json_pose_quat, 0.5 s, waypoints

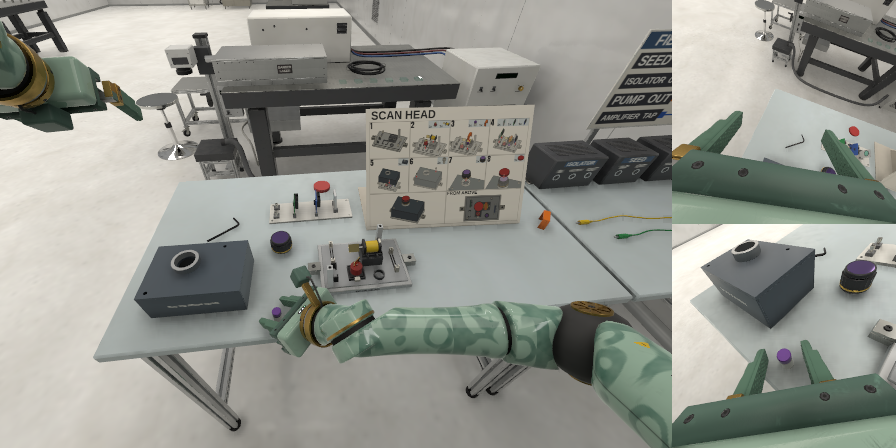R 412 141 27, 40 71 -58, 87 -50 -1, 46. L 537 405 355, 72 27 -64, 34 -94 -1, 110. Base. Camera 144 6 531, 72 5 -69, 7 -100 0
{"right": {"position": [0.412, 0.141, 0.027], "rotation": [0.232, -0.770, -0.443, -0.396], "gripper": 0.046}, "left": {"position": [0.537, 0.405, 0.355], "rotation": [0.076, -0.893, -0.158, -0.414], "gripper": 0.110}, "base": [0.000, 0.000, 0.000]}

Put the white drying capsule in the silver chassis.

{"right": {"gripper": 0.000}}
